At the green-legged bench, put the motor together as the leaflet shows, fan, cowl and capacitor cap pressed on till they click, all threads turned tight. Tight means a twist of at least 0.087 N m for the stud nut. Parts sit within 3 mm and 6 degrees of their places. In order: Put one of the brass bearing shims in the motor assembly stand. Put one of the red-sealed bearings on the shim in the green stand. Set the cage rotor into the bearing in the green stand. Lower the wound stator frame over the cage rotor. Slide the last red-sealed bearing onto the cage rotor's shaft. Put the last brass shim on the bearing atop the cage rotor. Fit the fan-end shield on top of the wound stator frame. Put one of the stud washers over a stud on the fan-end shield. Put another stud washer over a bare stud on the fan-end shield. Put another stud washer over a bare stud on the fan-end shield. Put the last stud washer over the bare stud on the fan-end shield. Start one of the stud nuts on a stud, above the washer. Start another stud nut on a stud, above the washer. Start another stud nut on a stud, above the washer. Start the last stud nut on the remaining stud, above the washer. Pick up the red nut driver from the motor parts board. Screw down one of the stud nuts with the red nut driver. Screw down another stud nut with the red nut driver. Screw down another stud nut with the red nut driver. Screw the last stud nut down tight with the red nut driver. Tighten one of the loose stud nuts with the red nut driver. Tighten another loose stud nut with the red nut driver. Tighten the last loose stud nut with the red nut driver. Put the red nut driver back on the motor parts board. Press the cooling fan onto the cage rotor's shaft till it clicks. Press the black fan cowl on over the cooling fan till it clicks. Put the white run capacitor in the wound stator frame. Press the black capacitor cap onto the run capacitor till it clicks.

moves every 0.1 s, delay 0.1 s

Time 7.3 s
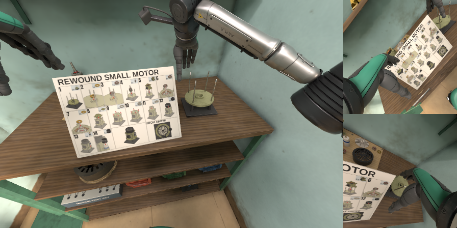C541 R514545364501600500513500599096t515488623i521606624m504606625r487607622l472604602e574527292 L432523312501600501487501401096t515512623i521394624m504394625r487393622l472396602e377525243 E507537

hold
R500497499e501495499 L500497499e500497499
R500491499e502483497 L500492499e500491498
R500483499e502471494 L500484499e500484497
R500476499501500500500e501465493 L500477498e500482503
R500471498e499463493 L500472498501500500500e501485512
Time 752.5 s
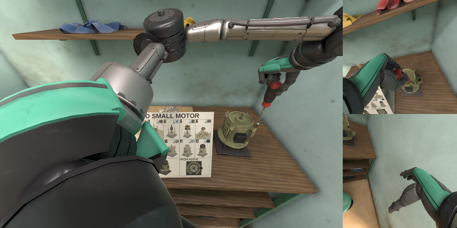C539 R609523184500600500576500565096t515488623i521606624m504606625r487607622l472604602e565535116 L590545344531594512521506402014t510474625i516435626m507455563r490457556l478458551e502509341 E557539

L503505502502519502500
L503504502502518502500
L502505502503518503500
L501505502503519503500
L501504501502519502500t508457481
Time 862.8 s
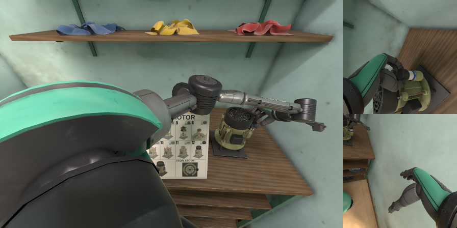C539 R609524184500600500576500565096t515488623i521606624m504606625r487607622l472604602e565536116 L603600359464591520464506407028t513475624i524432626m506434624r489457555l476458551e527544329 E557539

L501501502
hold
hold
hold
hold
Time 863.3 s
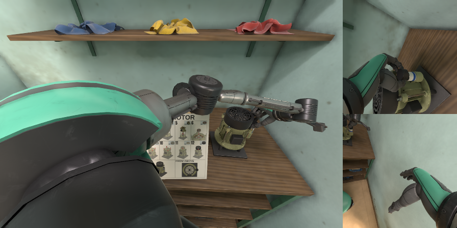C539 R609524184500600500576500565096t515488623i521606624m504606625r487607622l472604602e564535115 L603600359464591520464506407028t513475624i524432626m506434624r489457555l477458550e526544328 E557539

L499497500
L499494501
L499491501
L500492500t504477493i498514496m500509497
Lt504479494m500508497
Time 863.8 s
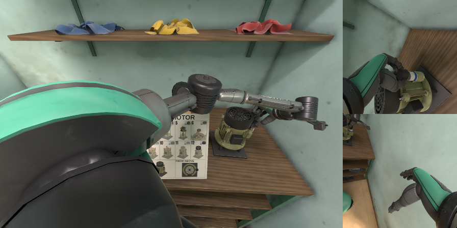C539 R609524184500600500576500565096t515488623i521606624m504606625r487607622l472604602e564535115 L603599359464591520464506407028t513475624i524432626m506434624r489457556l478458550e526543329 E557539

hold
Li498513496
hold
L499500500
L498501500499500499500
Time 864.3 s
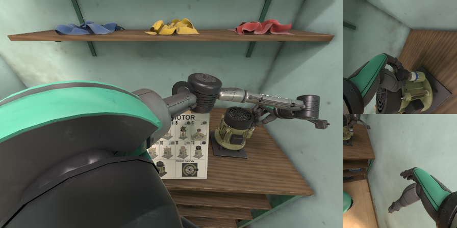C539 R609524184500600500576500565096t515488623i521606624m504606625r487607622l472604602e564535116 L603598359464591520464506407028t514476624i524432626m506434624r489457556l478458550e526543329 E557539

L497503499498500499500
L498504499498500499500
L498505499t501478494
L499506500499500500500
L500506500
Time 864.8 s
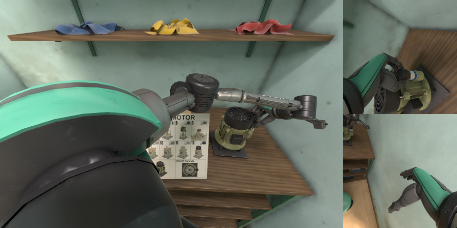C539 R609524184500600500576500565096t515488623i521606624m504606625r487607622l472604602e565535116 L602599359465592518464505407028t514476624i524432626m506434624r489457556l478458550e525543330 E557539

L500506500
L500508500t504475493i498514497m500510497
L499510500t504472491i498516496m500511496
L499512500t505469489i498517495m500512495
L499514500m500513495
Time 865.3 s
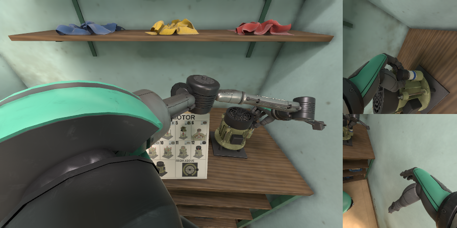C539 R609524184500600500576500565096t515488623i521606624m504606625r487607622l472604602e565535116 L602600359465592518464505407028t513476624i524432626m506433625r489457556l477458550e525544330 E557539

L499517500i497518494
L499519500t505470490
L498521500
L501501503500500500500
L501501503
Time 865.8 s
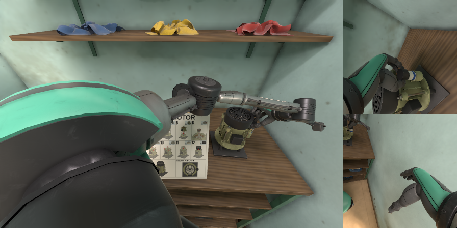C539 R609524184500600501576500565096t515488623i521606624m504606625r487607622l472604602e565536116 L603600360465592519464506407028t513475624i525432626m506434624r489457556l476458551e527544330 E557539

hold
hold
hold
hold
L498496500
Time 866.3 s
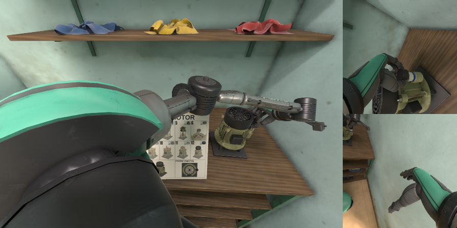C539 R609524184500600500576500565096t515488623i521606624m504606625r487607622l472604602e564535115 L603601359464591519463505407028t513475624i525432626m506434624r489457556l478458550e526544328 E557539

L499493500
L499491500
L500493499t504477493i497514496m500509497
L500496500t504479494i497513496m500508497
hold
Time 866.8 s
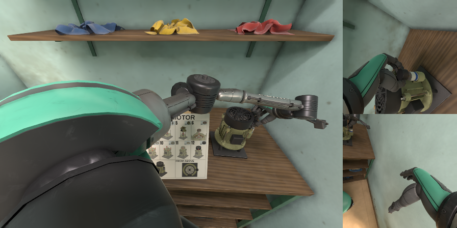C539 R609524184500600500576500565096t515488623i521606624m504606625r487607622l472604602e565535115 L603598359465592519464505407028t513475624i525432626m506434624r489457556l478458550e525543329 E557539

hold
hold
L500500499
L499501498499500499500
L498503497498500499500t501478494
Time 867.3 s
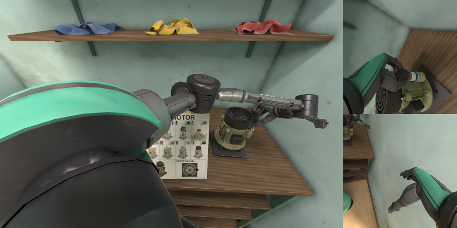C539 R609524184500600500576500565096t515488623i521606624m504606625r487607622l472604602e564535115 L603598359465592519464506407028t514476624i524432626m506434624r489457556l478458550e525543329 E557539

L498504498
L498505499
L499505500
L499505500
L500506500
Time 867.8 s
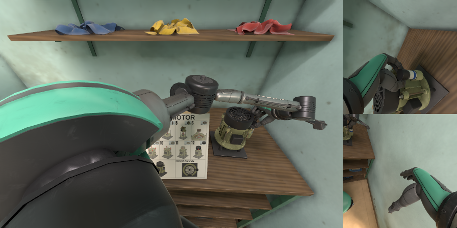C539 R609524184500600500576500565096t515488623i521606624m504606625r487607622l472604602e564535116 L602600359466592518464504407028t513476624i524432626m506434624r489457556l478458550e524544330 E557539

L500508500499500500500t504475492i499514496m500510496
L500510500t504472491i498516496m500511496
L499512500t504469489i498517495m500513495
L499514500
L499517500t505470489
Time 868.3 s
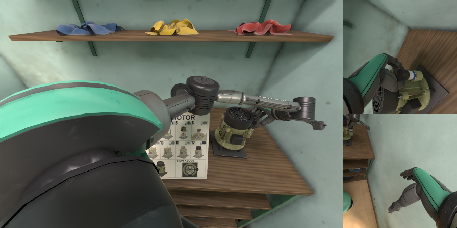C539 R609524184500600500576500565096t515488623i521606624m504606625r487607622l472604602e565535116 L603600359466592518464505407028t512476624i525432626m506434624r489457556l477458550e525545330 E557539

L499519500t506470490
L498521500
L501501502500500500500
L501501503
hold
